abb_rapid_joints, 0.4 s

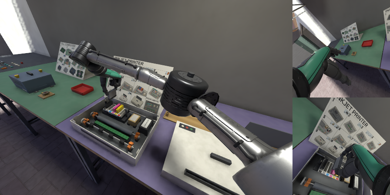R joints 103 2 -81 54 49 -103 93, 660 -27 161, 1 0 -100, 68 -74 1, 29, tips 16 16 124, 16 76 126, 6 45 63, -10 43 56, -22 42 51. L joints 78 70 -19 104 68 -88 20, 532 395 374, 34 1 -94, -94 -1 -34, 96, tips 15 12 123, 21 -106 124, 4 -106 125, -13 -107 122, -28 -104 102. Torso joints 196. Base. Camera 170 -30 439, 77 -30 -56, -32 -94 6
T_ROB_R: MoveAbsJ [103.2,1.6,-80.7,54.1,48.6,-102.9,92.6], vmax, fine, tool0;
T_ROB_R: g_MoveTo 29.1;
T_ROB_R: Set_thumb [15.5,16.3,124.4];
T_ROB_R: Set_index [15.6,75.5,125.5];
T_ROB_R: Set_middle [6.2,45.2,62.5];
T_ROB_R: Set_ring [-10.0,43.2,55.7];
T_ROB_R: Set_little [-22.0,42.1,50.8];
T_ROB_L: MoveAbsJ [77.9,69.8,-18.8,104.4,68.1,-88.3,20.1], vmax, fine, tool0;
T_ROB_L: g_MoveTo 96.0;
T_ROB_L: Set_thumb [15.1,12.0,123.1];
T_ROB_L: Set_index [21.1,-105.7,124.2];
T_ROB_L: Set_middle [4.0,-106.2,125.3];
T_ROB_L: Set_ring [-12.5,-106.9,121.6];
T_ROB_L: Set_little [-28.1,-104.4,102.2];
Set_torso [196.2];
Set_base [0.0,0.0,0.0];

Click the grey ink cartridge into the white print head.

T_ROB_R: MoveAbsJ [100.5,-0.6,-83.9,51.5,48.4,-98.5,95.1], vmax, fine, tool0;
T_ROB_R: g_MoveTo 14.0;
T_ROB_R: Set_thumb [16.2,35.8,120.8];
T_ROB_R: Set_index [17.5,56.0,121.6];
T_ROB_R: Set_middle [6.2,45.2,62.4];
T_ROB_R: Set_ring [-10.1,43.5,55.6];
T_ROB_R: Set_little [-21.3,41.3,51.5];
T_ROB_L: MoveAbsJ [77.6,70.0,-18.7,104.4,68.2,-88.1,20.1], vmax, fine, tool0;
Set_base [0.0,-0.2,0.0];
